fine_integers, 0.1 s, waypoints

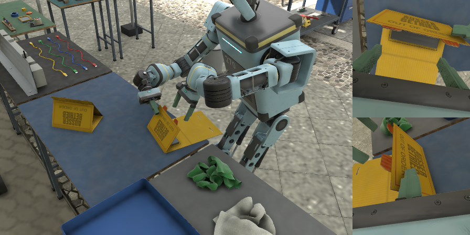R 484 -67 898, -8 90 -43, 100 8 0, 0. L 393 24 936, 43 3 -90, 9 -100 0, 110. Base. Camera 844 1122 1792, -29 -75 -60, -93 36 0
48420,-6695,89770,-14532,-15781,-9137,0,39336,2359,93590,-30481,-1333,-6848,10981,0,0,0

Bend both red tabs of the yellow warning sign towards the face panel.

47139,-6779,89066,-15241,-15892,-8974,0,37822,1731,91942,-30809,-1408,-5582,10981,55,4,-6
